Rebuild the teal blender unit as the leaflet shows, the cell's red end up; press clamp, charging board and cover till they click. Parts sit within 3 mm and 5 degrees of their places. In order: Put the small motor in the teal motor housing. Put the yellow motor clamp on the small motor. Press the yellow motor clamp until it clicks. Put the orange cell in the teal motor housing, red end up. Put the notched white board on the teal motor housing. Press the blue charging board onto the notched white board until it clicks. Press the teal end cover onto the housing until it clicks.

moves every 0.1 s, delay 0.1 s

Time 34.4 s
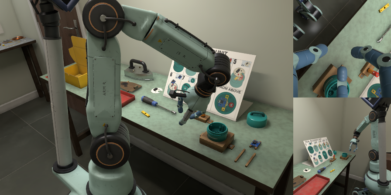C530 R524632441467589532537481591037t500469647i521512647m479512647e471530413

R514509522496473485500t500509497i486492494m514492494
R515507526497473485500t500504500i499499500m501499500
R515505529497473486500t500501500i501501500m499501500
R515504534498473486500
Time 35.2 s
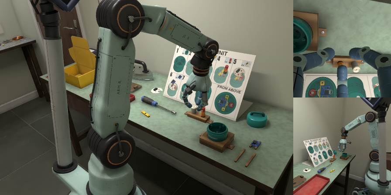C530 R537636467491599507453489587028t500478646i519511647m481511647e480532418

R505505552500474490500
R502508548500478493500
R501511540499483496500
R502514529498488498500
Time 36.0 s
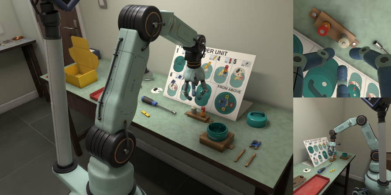C530 R541644496500600500418500557028t500478646i519511647m481511647e492542436

R500501500500500500500
hold
hold
R500503499
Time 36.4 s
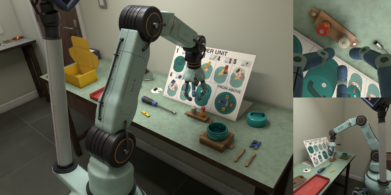C530 R541645496500600500418500557028t500478646i519511647m481511647e492542436

R499507498
R498511497
R498514497
R499516497
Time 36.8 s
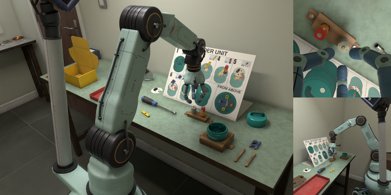C530 R540649495500600500418500557028t500478646i519511647m481511647e493543437

R499517498
R499515499
R499511500
R500507500
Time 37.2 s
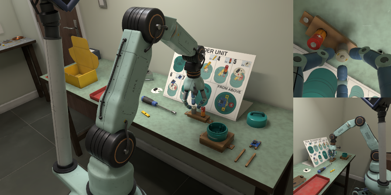C530 R540655495500600500418500557028t500478646i519511647m481511647e494544438

R500504500
hold
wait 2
Rt500505500i496497500m504497500
hold
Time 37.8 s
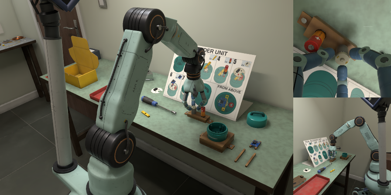C530 R540657495500600500418500557028t500478646i519511647m481511647e494545439

Rt500505500i496497500m504497500
Rt500501500i499500500m505497500
Rt500503499i496498498m504498498
Rt500506497i491495496m508496496
Rt500507497i491495495m508496495
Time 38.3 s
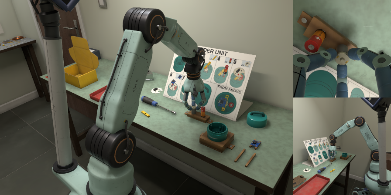C530 R540657495500600500418500557020t500482647i516509647m485509647e494545439

hold
Ri492495496
hold
hold
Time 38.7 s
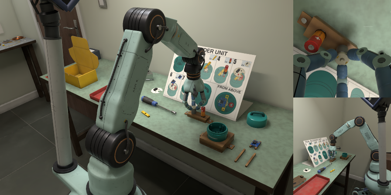C530 R540657495500600500418500557019t500482646i516509646m485508646e494545439

R500492500
R500482499
R501473496
R503468491
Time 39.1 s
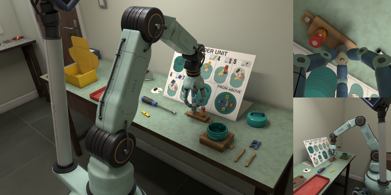C530 R540651494501600500418500557019t500482646i516509646m485508646e493543438

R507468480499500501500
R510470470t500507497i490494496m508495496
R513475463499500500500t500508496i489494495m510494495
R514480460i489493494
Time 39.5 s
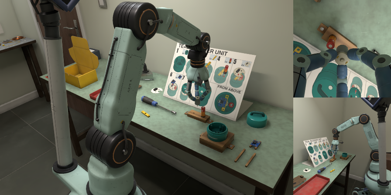C530 R543638484500600500418500557019t500482646i516509647m485508646e489538430

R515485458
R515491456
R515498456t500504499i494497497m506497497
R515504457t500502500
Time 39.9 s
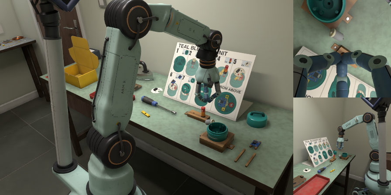C530 R549633465500600500418500557001t500489643i507503642m493503642e484534421

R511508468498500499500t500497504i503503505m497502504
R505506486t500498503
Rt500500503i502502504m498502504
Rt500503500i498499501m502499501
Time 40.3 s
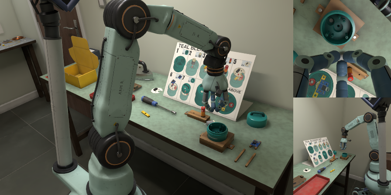C530 R553635454501600499418501557007t500488646i510505646m491505646e484534419

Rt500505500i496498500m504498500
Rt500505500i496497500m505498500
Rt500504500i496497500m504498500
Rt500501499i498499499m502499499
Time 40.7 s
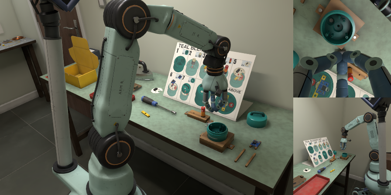C530 R553635455501600498418502557001t500492647i507504647m493504647e484534419

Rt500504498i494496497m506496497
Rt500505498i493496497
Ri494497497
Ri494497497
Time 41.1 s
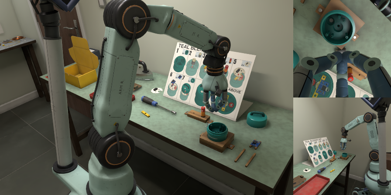C530 R553635455501600498418502557000t500492647i506504648m493504647e484534419

R501500503500501501500t500503498i496498497m504498497
R505499509500503503500t500495499i503502498m497502498
R509500517500506505500t500486499i512507499m488507499
R511503525500509507500t500482500i516509500m485509500
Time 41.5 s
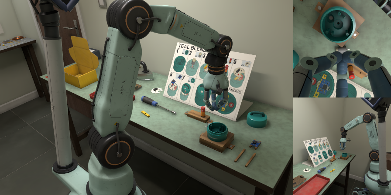C530 R554634457498600498420499560002t500490646i507504646m492504646e486534420

R510512527499510508500
R507526524499512510500
R504535518499513510500m496502500
R502536509498512509500
